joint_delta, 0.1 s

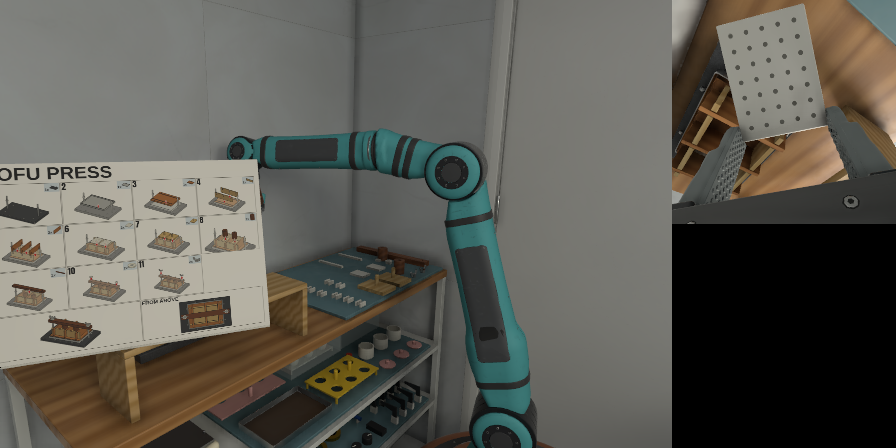R joints -23 10 83 12 88 -124, 679 317 192, -10 17 -98, -55 -83 -9, 68. Base. Camera -340 890 489, 73 -65 -22, -66 -75 1

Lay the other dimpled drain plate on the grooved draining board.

R468528462524544424490 B500500500
